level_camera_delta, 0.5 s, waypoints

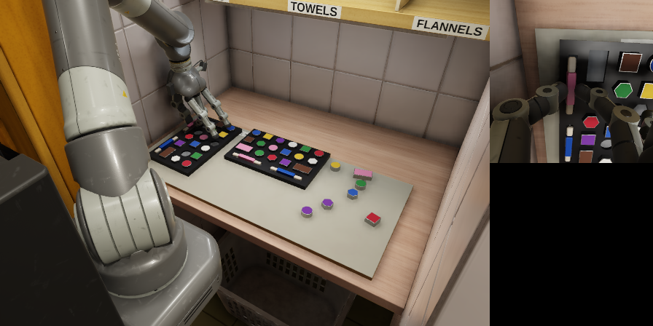R -188 599 972, 4 100 5, 82 0 -58, 8, tips 0 -17 176, 30 114 165, 0 14 179, -30 114 165. Camera 647, -3 63 78, 100 4 0

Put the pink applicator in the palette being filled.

R501498500500500500507t500496500i500500499m500505500r500500499
